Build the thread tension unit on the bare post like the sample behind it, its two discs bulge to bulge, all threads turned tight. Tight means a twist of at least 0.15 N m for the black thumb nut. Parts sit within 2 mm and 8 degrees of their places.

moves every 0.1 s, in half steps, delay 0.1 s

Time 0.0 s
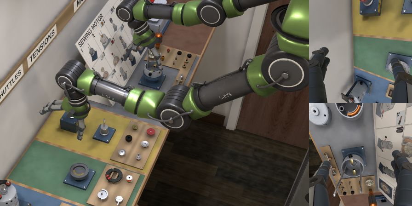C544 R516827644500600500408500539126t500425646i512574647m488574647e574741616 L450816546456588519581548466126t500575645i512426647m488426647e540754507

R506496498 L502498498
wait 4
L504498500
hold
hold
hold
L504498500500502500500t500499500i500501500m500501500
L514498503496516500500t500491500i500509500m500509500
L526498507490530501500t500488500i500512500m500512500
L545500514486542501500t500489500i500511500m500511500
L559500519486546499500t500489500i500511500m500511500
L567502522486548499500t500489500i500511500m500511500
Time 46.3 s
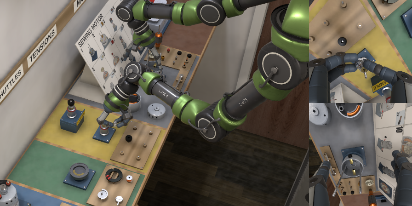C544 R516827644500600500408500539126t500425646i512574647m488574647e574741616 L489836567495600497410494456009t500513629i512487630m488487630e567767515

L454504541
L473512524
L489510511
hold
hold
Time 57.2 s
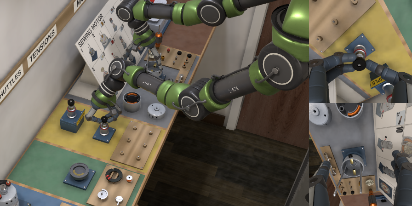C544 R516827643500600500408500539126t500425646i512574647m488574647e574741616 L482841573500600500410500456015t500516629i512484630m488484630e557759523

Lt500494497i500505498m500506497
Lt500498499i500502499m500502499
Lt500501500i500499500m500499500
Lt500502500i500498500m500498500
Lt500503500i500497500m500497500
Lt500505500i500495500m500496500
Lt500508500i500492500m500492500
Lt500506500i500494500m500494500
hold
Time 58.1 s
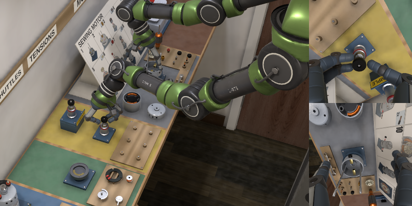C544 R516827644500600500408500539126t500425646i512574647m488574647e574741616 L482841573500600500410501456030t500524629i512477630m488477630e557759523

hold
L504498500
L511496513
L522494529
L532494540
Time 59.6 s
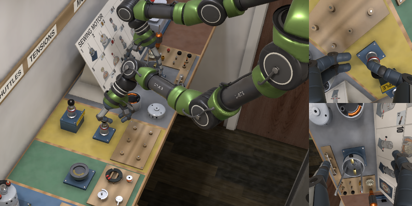C544 R517827643500600500408500539126t500425646i512574647m488574647e574740616 L491841572500600500411500455028t500520627i512475631m488475630e564764519

L458498534t500508503
L485496557t500506502
L519498557500500500500
L548496541t500498500
L563496519t500495499
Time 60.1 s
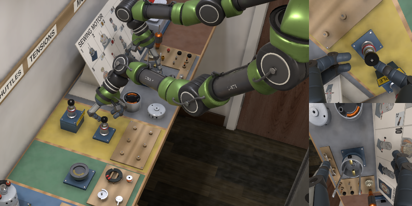C544 R516828644501600500408501539126t500425646i512574647m488574647e574741616 L487841580500600500411500455041t500533631i512475631m488475630e559758526

L561496489t500493498
L544498461t500493498
L509500449
L479502449
L456502464
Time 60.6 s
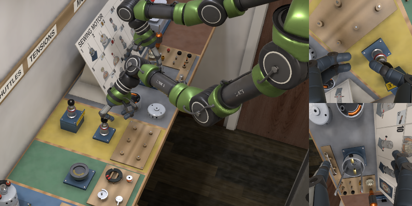C544 R517827643500600500408500539126t500425646i512574647m488574647e574741616 L494841575500600500411500455031t500523628i512475631m488475630e566764520

L443502483
L447500511t500506503
L460496534t500507503
L487494557t500506502
L517496557500500500500
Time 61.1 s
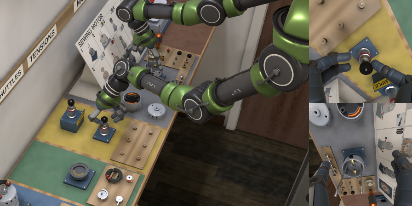C544 R516827643500600500408500539126t500425646i512574647m488574647e573740616 L485841575500600500411500454039t500531631i512475631m488475630e558759524

L546496544t500497499
L563496521t500494499
R510494495 L564498490t500492498
L546500463t500492498
L513500447t500495498
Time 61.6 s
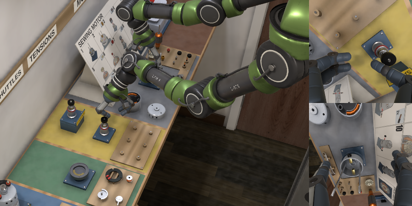C544 R517827644500600500408500539126t500425646i512574647m488574647e574741616 L494841580500600500411500455034t500526629i512475631m488475630e564762523

L481502447t500498499
L456500462t500501500
L445502483
L447500511t500506503
L460498536t500507503
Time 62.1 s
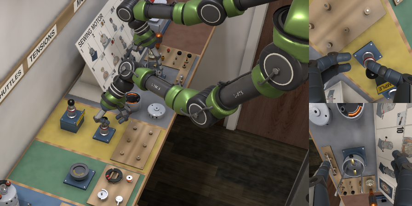C544 R517827643500600500408500539126t500425646i512574647m488574647e573740616 L488842571500600500412500453032t500523628i512475631m488475630e562762520

L487494555t500505502
L519496557500500500500
L548496541t500497500
L563496521t500494499
L564498490t500492498
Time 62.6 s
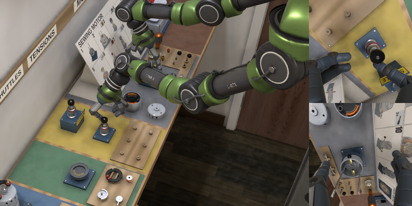C544 R516828644501600500408501539126t500425646i512574647m488574647e574741616 L489841582500600500411500454039t500531631i512475631m488475630e560758527

L546500463t500493498
L515500447t500496498
L483502447
L456500462
L445502483t500502501
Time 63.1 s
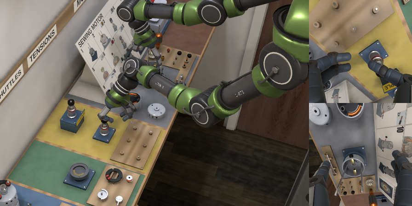C544 R517827643500600500408500539126t500425646i512574647m488574647e574740616 L492841573500600500412500453028t500520627i512475631m488475630e565764520

L447500511t500505503
L460498536t500506503
L487494557502500500500t500505502
L519496559
L548496543
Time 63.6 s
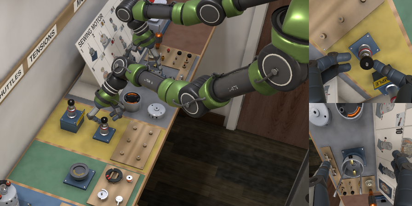C544 R516827643501600500408501539126t500425646i512574647m488574647e573740616 L485842578500600500412501452040t500532631i512475631m488475630e557756527

L565496520t500495499
L564498490t500494498
L546500463t500493498
L515500447500498500500
L483502447
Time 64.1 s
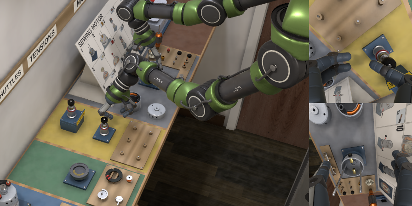C544 R517827644500600500408500539126t500425646i512574647m488574647e574741616 L495841577500600500412500453032t500524629i512475631m488475630e565763522

L458500462
L443502479t500502501
L438500495t500505502
L442498505t500506503
L460494510t500505502
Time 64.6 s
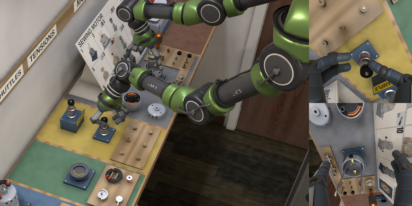C544 R516827643500600500408500539126t500425646i512574647m488574647e573740616 L485842572500600500412500452033t500525629i512475631m488475630e559760522

L482496503500500500500
Lt500501500
Lt500499499
hold
hold
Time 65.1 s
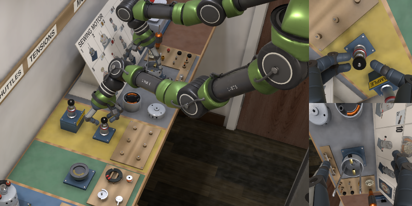C544 R516827644500600500408500539126t500425646i512574647m488574647e574741616 L482842573500600500412500452035t500526629i512475631m488475630e557758524

hold
L517500485
L537500472
L555500477
L558496493
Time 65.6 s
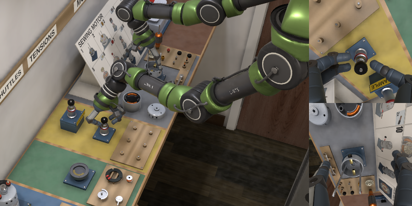C544 R516827644500600500408501539126t500425646i512574647m488574647e574741616 L486842570500600500412500452034t500526629i512475631m488475630e562763519

L538496508
L511498517
L487498517
L473500512
L465498520
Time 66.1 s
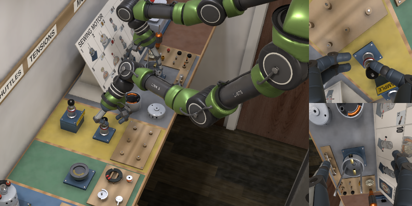C544 R516827643500600500408500539126t500425646i512574647m488574647e573740616 L490842572501600500413500451033t500525629i512475631m488475630e562763520

L464496536
L485496551t500500501
L515498555t500497500
L544498544t500495499
L563498523t500493498
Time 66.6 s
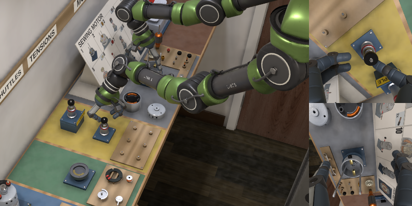C544 R516828644501600500408501539126t500425646i512574647m488574647e574740616 L486842580500600500412500452039t500531631i512475631m488475630e557756528

L564498490t500493498
L546498465
L513500451
L483500449t500501500
L458500462t500502500
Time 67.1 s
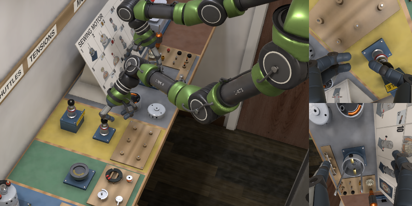C544 R517827643500600500408500539126t500425646i512574647m488574647e574740616 L494842576500600500412500452030t500522628i512475631m488475630e565763521

L445502477t500504501
L448500499t500508503
L457498516t500510504
L472496534t500508503
L486498537
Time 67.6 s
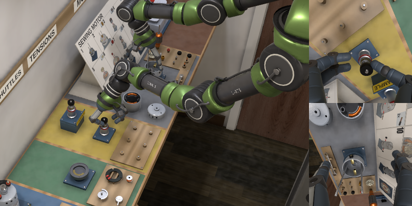C544 R516827643500600500408500539126t500425646i512574647m488574647e573740616 L485842574500600500413500451038t500530630i512475631m488475630e558759524

L488496531
L487496517500498500500t500498500
L487494487500486500500t500497499
L494496460500470500500t500496499
L498498458500458500500
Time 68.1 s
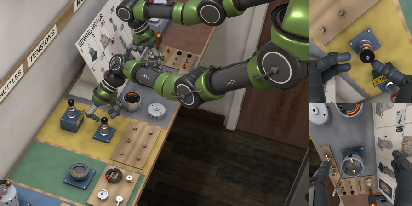C544 R517827644500600500408500539126t500425646i512574647m488574647e574741616 L483842576500600500416500446036t500528630i512475631m488475630e554754528

L498500472500456500500
L499498488500468500500
L502498496500482500500
hold
Lt500495500i500505500m500504501
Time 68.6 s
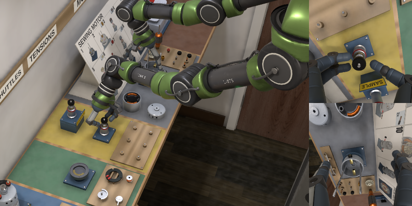C544 R516827644500600500408501539126t500425646i512574647m488574647e574741616 L482843573501600500429501430035t500526630i512475631m488475630e551751529

hold
Lt500495500i500505500m500505500
Lt500495500i500506500m500505500
Lt500495500i500505500m500505500
Lt500495500i500505500m500505500
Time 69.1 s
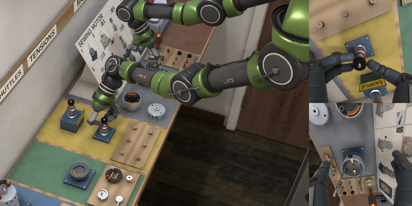C544 R516827644500600500408500539126t500425646i512574647m488574647e574741616 L482842573501600500429501430022t500520630i512481631m488481631e551751529

Li500500499m500505500
Lt500500499i500500499m500505499
Lt500496498i500504498m500502499
Lt500490494i500509496m500506496
Lt500486492i500511495m500508495
hold
Lt500488493
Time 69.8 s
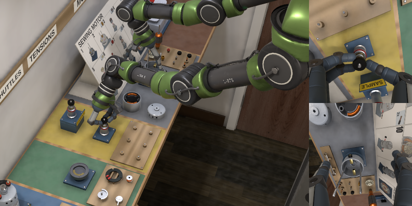C544 R516827644500600500408500539126t500425646i512574647m488574647e574741616 L482843573501600500429501430015t500516629i512483630m488485630e551751529

Li500510495m500508496
Lt500487492i500512495m500510496
Lt500489494i500510496m500508497
hold
Lt500487492i500511495m500509495
Lt500489494i500510496m500507496
L506494496
Lt500487492i500511495m500509495
Lt500489493i500510495m500507496
L506494496t500487492m500509495
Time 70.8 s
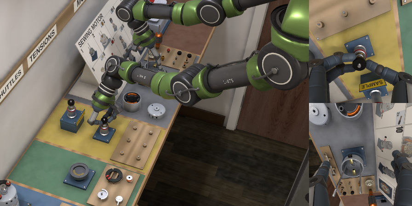C544 R516827644500600500408501539126t500425646i512574647m488574647e574741616 L482843573501600500429501430014t500516629i512484631m488486630e551751529

Lt500486491i500512494m500510495
Lt500484490i500513493m500511494
hold
L506494496500508502500
L506494496500524502500
L506494496500538502500
L506494496500546500500
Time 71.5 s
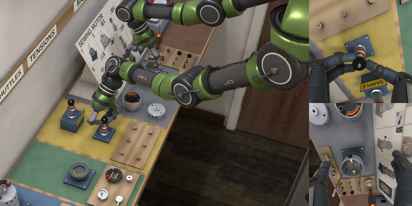C544 R516827644500600500408501539126t500425646i512574647m488574647e574741616 L482843573500600500424501435014t500516629i512484630m488486630e554754527

L506494496500548500500
L506494496500550500500
L506494496500552502500
L506494496500552502500
L506494496500552502500
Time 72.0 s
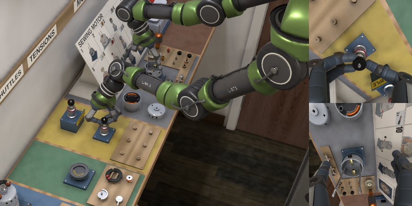C544 R516827644500600500408501539126t500425646i512574647m488574647e574741616 L482842573501600500407501464014t500516629i512484630m488486630e559761521

L506494496500552502500
L506494496500552502500
L506494496500552500500
L506494496500546500500
L506494494500534502500
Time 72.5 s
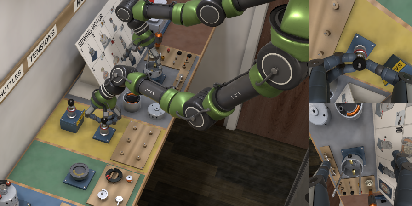C544 R516827644500600500408501539126t500425646i512574647m488574647e574741616 L482842573501600500400501499013t500516629i512484630m488487630e562764516

L506494494500526502500
L506494494500520502500
L506494494500518500500
L506494494502518500500
L506494494502518500500
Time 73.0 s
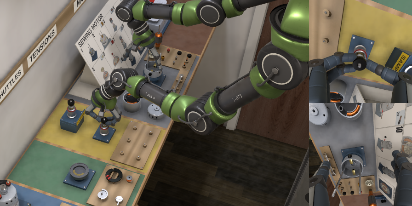C544 R516827644500600500408501539126t500425646i512574647m488574647e574741616 L482842573500600500401501516013t500516629i512484630m488487630e563766514

L504494494500518502500
L504494494500518502500
L504494494500518500500
L506494494500518500500
L504494494500518500500
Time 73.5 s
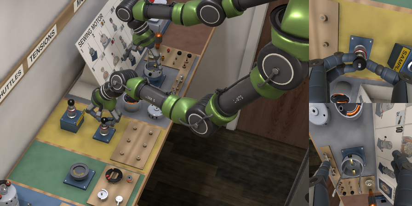C544 R516827644500600500408501539126t500425646i512574647m488574647e574741616 L482842573500600500404500528013t500516629i512484630m488487630e564766513

L504494494500518500500
L504494494500518500500
L504494494500518502500
L504494494502518502500
L504494494502518500500
